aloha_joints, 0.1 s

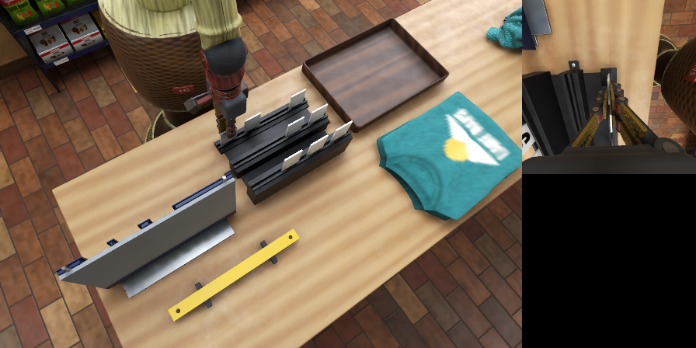R joints -16 5 42 116 0 17 -95, 394 102 870, 0 0 -100, -94 -35 0, 3. Torso joints 254. Camera 830 49 1627, -37 13 -92, 21 98 6
[-0.271, 0.081, 0.737, 2.017, -0.001, 0.305, -1.656, 0.02, 0.254]

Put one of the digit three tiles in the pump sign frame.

[-0.272, 0.068, 0.729, 2.024, -0.001, 0.317, -1.656, 0.00, 0.254]
